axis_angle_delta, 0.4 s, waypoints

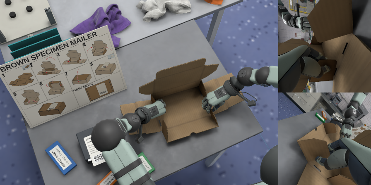R 458 -100 42, -11 17 -98, -4 98 17, 4, tips 18 33 103, 18 49 106, 2 49 106, -11 43 101. L 527 97 28, 50 -16 -85, 0 98 -19, 0, tips 7 -35 103, 17 -45 106, 4 -44 104, -11 -43 102. Base. Camera 78 273 1287, 39 -9 -92, -27 -96 -2

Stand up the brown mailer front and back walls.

right position: 0.1 0.0 -0.1; rotation: 0.62 -0.11 0.77 0.1; gripper: 1.4; thumb: -0.5 -0.7 0.1; index: -0.1 0.3 -0.1; middle: 0.1 0.4 -0.1; ring: 0.0 1.0 0.1
left position: -0.1 -0.1 -0.8; rotation: 0.08 0.88 -0.47 1.3; thumb: 0.9 -2.9 -1.7; index: -0.2 2.0 -1.1; middle: 0.0 0.8 -0.5; ring: 0.1 0.5 -0.2
base: 0.0 0.0 0.0
